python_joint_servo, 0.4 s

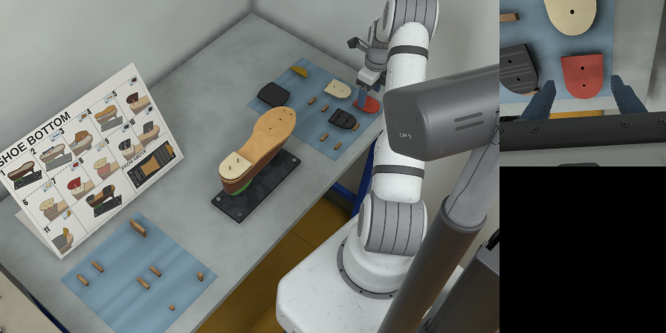R joints 50 55 87 0 39 -57, 454 -464 50, 0 0 -100, 13 -99 0, 72. Torso joints 531. Base. Camera -173 576 1272, 44 -40 -80, -67 -74 1
arm.servo_j([0.866, 0.958, 1.511, -0.001, 0.675, -0.999])
arm.gripper.move(0.072)
torso.move(0.531)
base.move(0.000, 0.000, 0.000)

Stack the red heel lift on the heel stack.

arm.servo_j([0.868, 1.003, 1.497, -0.001, 0.645, -1.000])
